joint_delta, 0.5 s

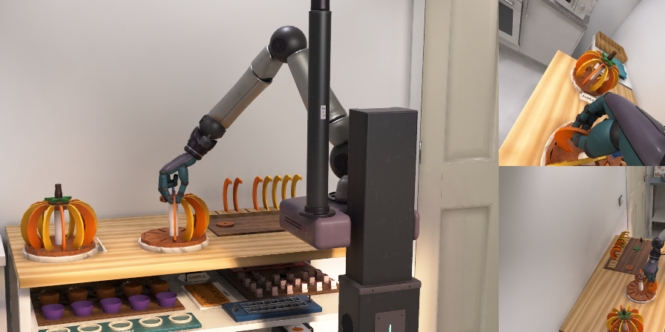R joints -38 33 -3 99 58 33 -86, 423 381 156, -7 2 -100, 23 97 0, 3, tips 14 37 124, 24 55 125, 6 54 125, -10 41 61, -21 40 56. Torso joints 771. Base. Camera -1805 968 637, 93 -34 -17, -34 -94 0

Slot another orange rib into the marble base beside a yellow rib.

R508509510496505499477497t500504499i500498500m500498499r500500500l500500500 B500500500
